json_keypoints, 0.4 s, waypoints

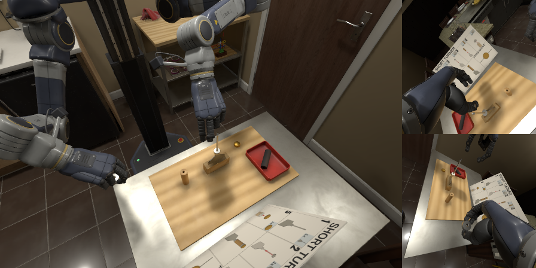R 521 -210 1037, 0 0 -100, 49 87 0, 20, tips 15 29 124, 24 65 125, 6 64 125, -10 43 56, -22 42 51. L 548 63 1104, 0 0 -100, -96 29 1, 46, tips 15 -16 124, 24 -77 126, 6 -77 125, -10 -40 66, -21 -39 60. Base. Camera 858 -103 1521, -56 28 -78, 49 87 -4
{"right": {"points": [520.8, -210.7, 1157.1, 511.3, -228.0, 1037.0, 531.2, -192.8, 1037.2], "thumb": [15.4, 29.3, 124.3], "index": [23.8, 65.1, 125.3], "middle": [6.1, 64.3, 125.2], "ring": [-10.3, 42.6, 56.4], "little": [-21.6, 41.5, 51.5]}, "left": {"points": [548.8, 62.4, 1224.2, 516.4, 72.3, 1104.4, 579.9, 53.2, 1104.1], "thumb": [15.2, -15.9, 124.5], "index": [23.9, -77.4, 125.9], "middle": [6.3, -77.0, 125.4], "ring": [-9.8, -40.5, 66.1], "little": [-21.2, -38.9, 59.7]}, "base": [0.0, 0.0, 0.000]}

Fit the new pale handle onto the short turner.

{"right": {"points": [520.7, -211.0, 1157.3, 515.0, -222.1, 1037.3, 527.5, -199.7, 1037.4], "thumb": [16.7, 37.4, 122.3], "index": [22.9, 60.1, 124.5], "middle": [6.1, 61.3, 124.1], "ring": [-9.6, 41.1, 57.3], "little": [-21.1, 41.5, 51.8]}, "left": {"points": [534.9, -14.4, 1178.9, 505.1, -1.0, 1058.8, 565.4, -28.0, 1059.0], "thumb": [15.3, -16.0, 124.5], "ring": [-9.8, -40.6, 66.2], "little": [-20.9, -38.8, 59.7]}, "base": [0.1, 0.2, 0.000]}
